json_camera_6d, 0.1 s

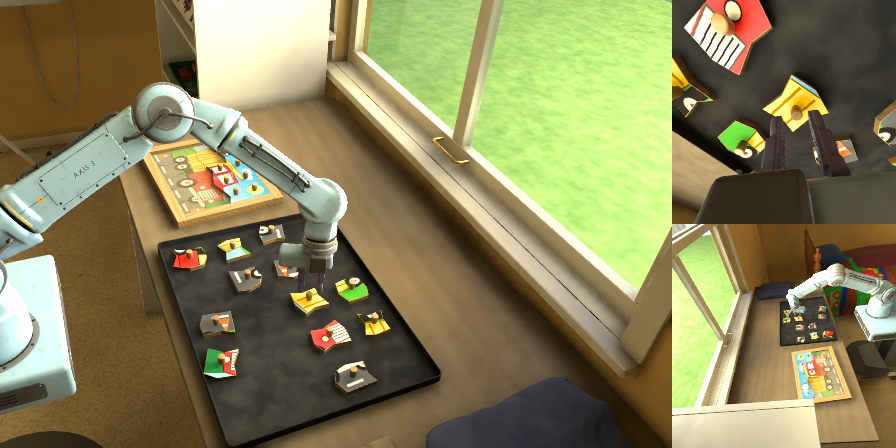R -39 127 1271, -7 87 48, -100 -7 -3, 25. Base. Camera 1689, 7 -79 -61
{"arm": {"position": [-0.039, 0.127, 1.271], "rotation": [-0.010, 0.484, -0.875, -0.997, -0.069, -0.027], "gripper": 0.025}, "base": [0.000, 0.000, 0.000]}

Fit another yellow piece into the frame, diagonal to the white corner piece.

{"arm": {"position": [-0.042, 0.130, 1.272], "rotation": [-0.010, 0.484, -0.875, -0.997, -0.069, -0.026], "gripper": 0.025}, "base": [0.000, 0.000, 0.000]}
